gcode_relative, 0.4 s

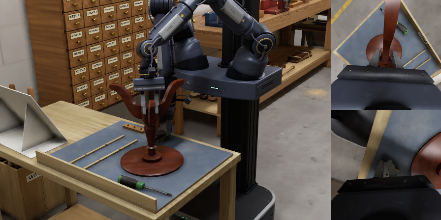R 342 -66 50, 0 0 -100, 86 50 0, 13. L 577 34 244, 20 19 -96, 70 -71 1, 34. Base. Camera 1725 1027 848, -72 -58 -37, -62 79 -3

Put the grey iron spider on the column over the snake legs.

T1 G91 G1 X-0.2 Y0.3 Z87.6 A0.1 B-0.1 C-10.2 S0.0
T2 G91 G1 X-9.0 Y8.4 Z79.0 A0.0 B0.6 C-1.3 S34.3
